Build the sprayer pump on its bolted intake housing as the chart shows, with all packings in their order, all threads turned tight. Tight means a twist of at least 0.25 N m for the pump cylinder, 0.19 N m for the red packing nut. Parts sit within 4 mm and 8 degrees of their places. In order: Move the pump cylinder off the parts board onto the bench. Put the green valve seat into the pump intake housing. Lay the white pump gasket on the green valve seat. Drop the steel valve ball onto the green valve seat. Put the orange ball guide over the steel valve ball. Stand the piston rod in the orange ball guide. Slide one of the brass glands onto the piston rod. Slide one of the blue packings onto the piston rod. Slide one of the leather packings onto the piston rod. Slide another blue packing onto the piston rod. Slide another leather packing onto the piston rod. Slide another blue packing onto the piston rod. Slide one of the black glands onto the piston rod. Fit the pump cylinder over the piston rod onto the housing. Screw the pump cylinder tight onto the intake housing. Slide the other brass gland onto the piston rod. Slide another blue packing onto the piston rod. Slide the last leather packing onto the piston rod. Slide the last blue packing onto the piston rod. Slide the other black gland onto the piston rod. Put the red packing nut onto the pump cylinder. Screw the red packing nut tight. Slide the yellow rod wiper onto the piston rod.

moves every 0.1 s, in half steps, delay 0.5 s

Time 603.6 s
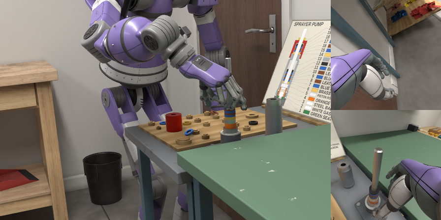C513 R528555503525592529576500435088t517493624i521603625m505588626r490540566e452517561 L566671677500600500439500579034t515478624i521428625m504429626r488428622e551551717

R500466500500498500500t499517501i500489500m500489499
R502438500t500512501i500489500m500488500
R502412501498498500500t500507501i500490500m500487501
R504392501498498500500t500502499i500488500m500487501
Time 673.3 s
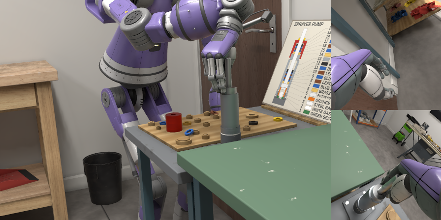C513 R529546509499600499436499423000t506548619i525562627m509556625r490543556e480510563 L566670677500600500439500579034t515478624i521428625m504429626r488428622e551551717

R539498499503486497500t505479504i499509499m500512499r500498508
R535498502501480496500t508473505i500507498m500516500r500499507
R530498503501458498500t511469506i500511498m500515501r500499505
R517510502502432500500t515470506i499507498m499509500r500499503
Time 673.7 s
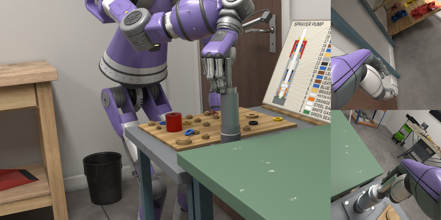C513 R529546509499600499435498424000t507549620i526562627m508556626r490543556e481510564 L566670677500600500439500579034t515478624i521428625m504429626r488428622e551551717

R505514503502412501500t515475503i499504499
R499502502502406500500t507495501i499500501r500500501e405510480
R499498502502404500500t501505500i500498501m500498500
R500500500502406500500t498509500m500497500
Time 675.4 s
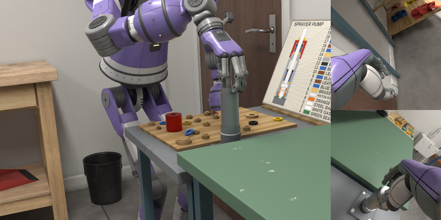C513 R534545508501600500540500409037t515520624i524573625m506573625r490540566e455512559 L566671677500600500439500579034t515478624i521428625m504429626r488428622e551551717

R496500499500506500500t500504500i500494500m500495500
R500500500500508500500t499499500i500499500m500495500
R500500500500514500500t500501500i500498499m501500500
R500500502500520500500t501511497i499493498m500496498r500500499
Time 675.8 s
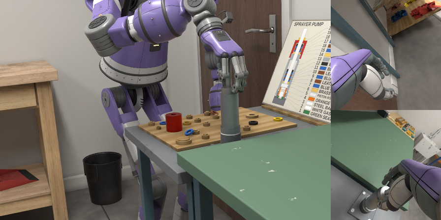C513 R533545508500600500540500408033t515522624i524570626m506570625r490540566e454512559 L566671677500600500439500579034t515478624i521428625m504429626r488428622e551551717

R500500502500526500500t502523494i498488497m500491496r500500497
R500500500500532500500
R500500500500536500500m499490496r500500497
R500500500500538500500t506523493i498488496m499488495r500500497e531494501
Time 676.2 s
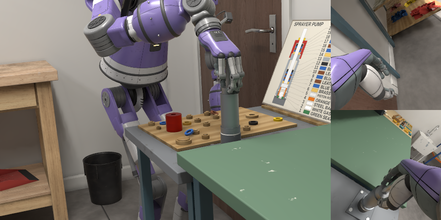C513 R532545508500600500535500406031t515522625i524569626m506567626r490540566e455512559 L566671677500600500439500579034t515478624i521428625m504429626r488428622e551551717

R500500500500538502500t509526492i498487496m499487495
R500498500500540502500t510527491i498486495r500500497
R500498500500538500500t512527491i497486496r500500497
R500498500498530500500
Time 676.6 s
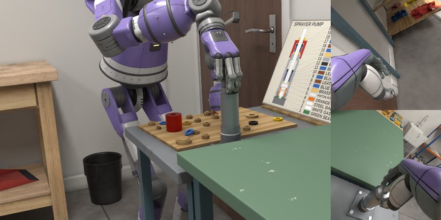C513 R532546508500600500512500401027t511525624i524567625m506568625r490540563e460513560 L566671677500600500439500579034t515478624i521428625m504429626r488428622e551551717

R500498500498520500500t515527491r500501497
R498500500500516500500
R498500500500514500500
R500500500500500500500t514527491m500487495r500501499
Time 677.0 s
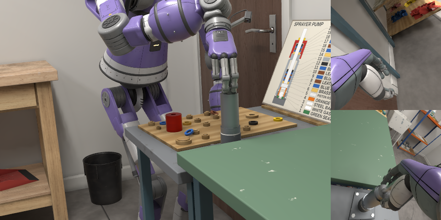C513 R532546508500600501488501401026t508526623i525566625m506566624r490540560e467512560 L566671677500600500439500579034t515478624i521428625m504429626r488428622e551551717

hold
R502500500
hold
hold
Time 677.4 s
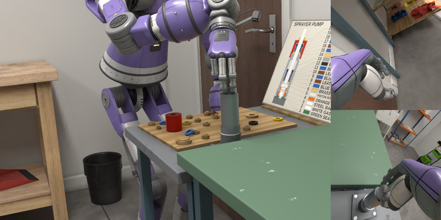C513 R532545508500600500475500403026t511526624i525567625m506567625r490541557e470512561 L566671677500600500439500579034t515478624i521428625m504429626r488428622e551551717

R504500499500502500500
R504500499500508500500t513532488i497483494m499487494r500501500
R504500501500516500500t514533487i497482494m499486494
R504500501500520500500
R502500500500520500500
R504500499500514498500
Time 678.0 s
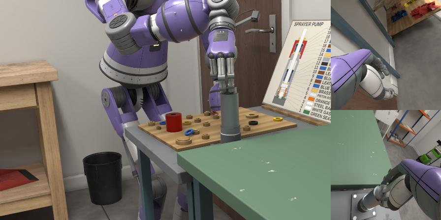C513 R532545508500600500476500403026t513525624i524567625m506566625r490542556e469512561 L566671677500600500439500579034t515478624i521428625m504429626r488428622e551551717

hold
hold
R502500500500500500500
Rt516533487m500488495
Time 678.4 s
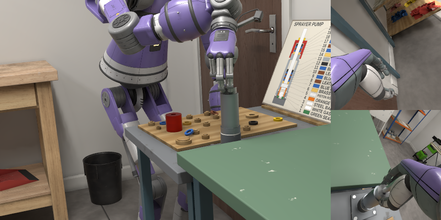C513 R532545508500600500466500406026t513526624i524567625m505565624r490543556e473512562 L566671677500600500439500579034t515478624i521428625m504429626r488428622e551551717

hold
hold
Rt513529490i497484495m500490496
Rt506512497i499493498m500496498
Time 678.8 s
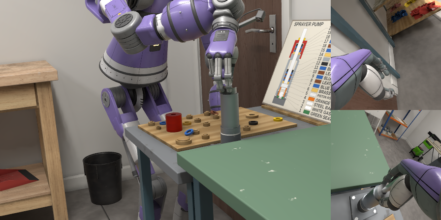C513 R532545508500600500463500407025t513526624i524567625m505564624r490543556e473512562 L566671677500600500439500579034t515478624i521428625m504429626r488428622e551551717

Rt500499500i500501500m500501500
Rt500499500
Rt501499500i500502500m500502500
Rt501499500i500502500m500502500
Rt501496500i500504500m500505500
Rt502490500i499509500m500512501r500498505
Rt502491500m501513501r500497506
Rt502495501m501508501r500497507
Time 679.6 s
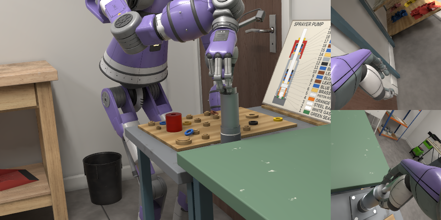C513 R532545508500600500463500407030t512523624i525569626m505567624r490543556e473512562 L566671677500600500439500579034t515478624i521428625m504429626r488428622e551551717

Rt501499500m501502500r500499505
Rm500499500r500500504
hold
hold
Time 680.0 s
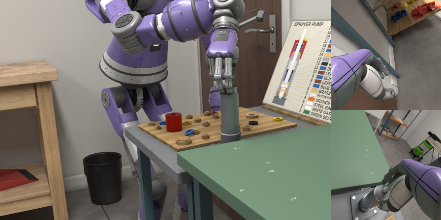C513 R532545508500600500463500407049t514514624i524578626m506579625r490541561e473512562 L566671677500600500439500579034t515478624i521428625m504429626r488428622e551551717

hold
R500500500500492500500
R502500500500482500500
R504500499500452500500
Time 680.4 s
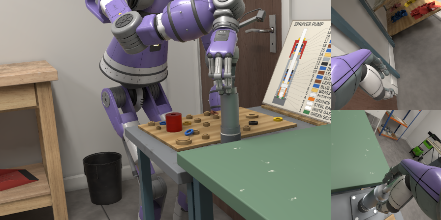C513 R532545508500600500463500407049t515514624i524579626m506579625r490540566e473512562 L566671677500600500439500579034t515478624i521428625m504429626r488428622e551551717

R502500500500420500500
R498500500500400500500
R498500500500396500500e415492488
R495492497500428498500
R487480491500470498500
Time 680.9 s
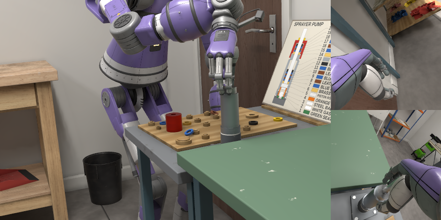C513 R532545508500600500472500404049t515514624i524579626m506579625r490540566e469513561 L566671677500600500439500579034t515478624i521428625m504429626r488428622e551551717

R471472484
R455468478
R453474476
R460482479
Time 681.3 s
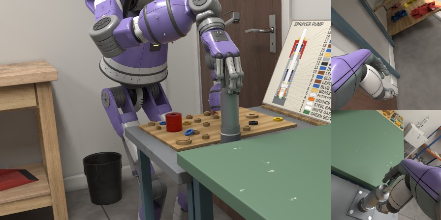C513 R532545508500600500541500409049t515514624i524579626m506579625r490540566e454512559 L566671677500600500439500579034t515478624i521428625m504429626r488428622e551551717

R476492487
R490498494
hold
hold
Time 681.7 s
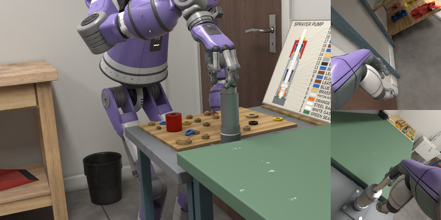C513 R526540504500600499544499410049t515514624i524579626m506579625r490540566e447509558 L566671677500600500439500579034t515478624i521428625m504429626r488428622e551551717

hold
hold
hold
R502500501
